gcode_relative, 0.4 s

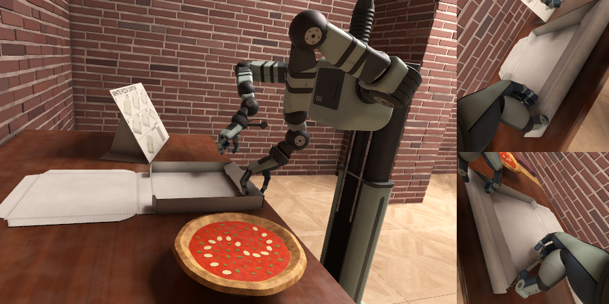R 413 -124 882, 5 4 -100, 89 45 6, 31, tips 13 9 91, 13 69 91, 5 36 62, -9 33 56. L 388 99 842, 2 0 -100, -97 24 -2, 34, tips 13 -16 104, 18 -64 106, 4 -62 105, -10 -63 102. Base. Camera 745 879 1207, -30 -91 -29, -95 29 10

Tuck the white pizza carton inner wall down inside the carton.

T1 G91 G1 X-26.8 Y14.4 Z4.6 A-2.3 B3.2 C-11.7 S30.9
T2 G91 G1 X0.1 Y0.8 Z-0.1 A0.0 B0.0 C0.0 S33.7
T2 M100 (index) -1.4 0.9 -0.3
